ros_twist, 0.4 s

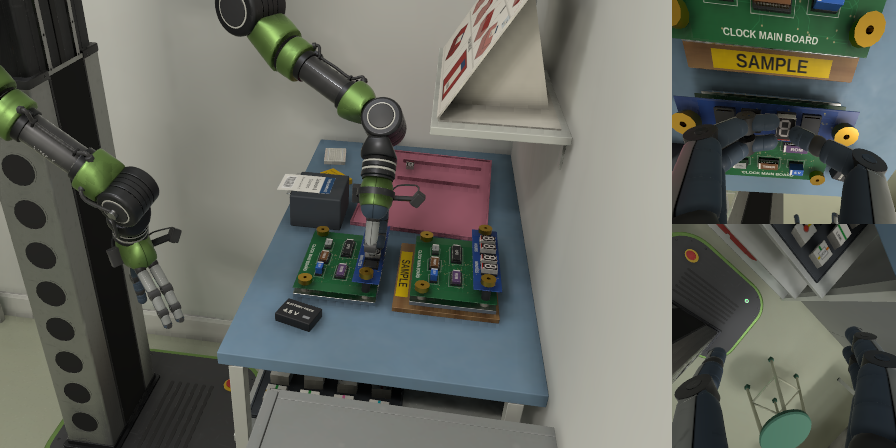R 147 -205 783, 26 -13 -96, 70 -65 28, 126, tips 0 -75 146, 12 74 147, -12 74 147. L 525 -80 865, 0 0 -100, -2 -100 0, 9, tips 0 13 129, 12 -13 131, -12 -13 131. Base. Camera 600 -1062 1503, -13 85 -51, 99 15 2

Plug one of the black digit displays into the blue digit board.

right_twist: {linear: {x: -0.002, y: 0.001, z: 0.001}, angular: {x: 0.00, y: 0.00, z: 0.00}}
right_gripper: {position: 0.126}
right_thumb: {thumb_x: 0.000, thumb_y: 0.000, thumb_z: 0.000}
right_index: {index_x: 0.000, index_y: 0.000, index_z: 0.000}
right_middle: {middle_x: 0.000, middle_y: 0.000, middle_z: 0.000}
left_twist: {linear: {x: -0.003, y: 0.001, z: -0.020}, angular: {x: 0.00, y: 0.00, z: 0.00}}
left_gripper: {position: 0.000}
left_thumb: {thumb_x: 0.000, thumb_y: 0.000, thumb_z: 0.000}
left_index: {index_x: 0.000, index_y: 0.000, index_z: 0.000}
left_middle: {middle_x: 0.000, middle_y: 0.000, middle_z: 0.000}
cmd_vel: {linear: {x: 0.000, y: 0.000}, angular: {z: 0.000}}
